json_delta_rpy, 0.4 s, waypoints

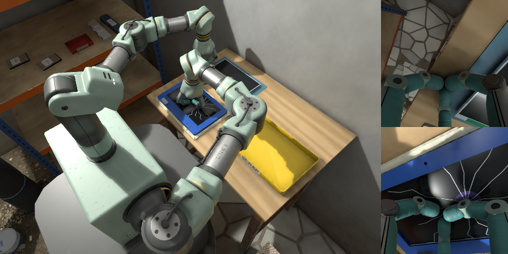R 416 215 829, 1 15 -99, -78 -62 -10, 10, tips 0 -16 129, 8 3 124, -13 7 128. L 604 363 823, 0 0 -100, 87 -49 0, 4, tips 0 10 132, 9 -5 133, -9 -4 132. Base. Camera 32 -373 1644, 30 49 -82, 79 -61 -8

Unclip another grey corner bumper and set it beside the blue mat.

{"right": {"position": {"x": -0.5, "y": -0.6, "z": -18.4}, "rotation": {"roll": 0.8, "pitch": 0.7, "yaw": 0.0}, "grip": 0.15, "thumb": {"thumb_x": 0.0, "thumb_y": -2.6, "thumb_z": 2.8}, "index": {"index_x": 8.5, "index_y": 6.0, "index_z": 7.7}, "middle": {"middle_x": -3.0, "middle_y": 2.1, "middle_z": 3.5}}, "left": {"position": {"x": 1.1, "y": 0.8, "z": -2.7}, "rotation": {"roll": -0.1, "pitch": 0.1, "yaw": 0.0}, "grip": 0.02, "thumb": {"thumb_x": 0.0, "thumb_y": 1.0, "thumb_z": 0.4}, "index": {"index_x": 0.0, "index_y": -0.5, "index_z": 0.0}, "middle": {"middle_x": 0.0, "middle_y": -0.5, "middle_z": 0.0}}}
